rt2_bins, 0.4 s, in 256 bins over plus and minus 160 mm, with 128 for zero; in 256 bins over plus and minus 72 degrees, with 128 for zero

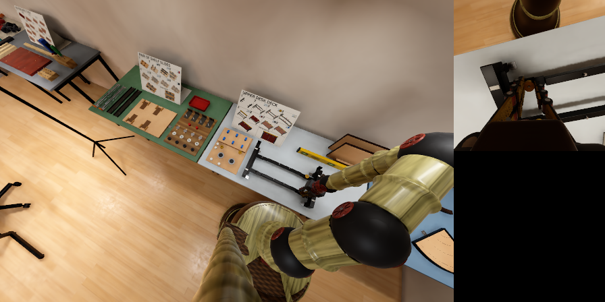R 377 -153 64, 1 0 -100, 20 98 0, 23. Base. Camera 32 216 1057, 36 18 -92, 44 -90 0

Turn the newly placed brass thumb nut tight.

0 128 128 128 128 128 127 189 128 128 128
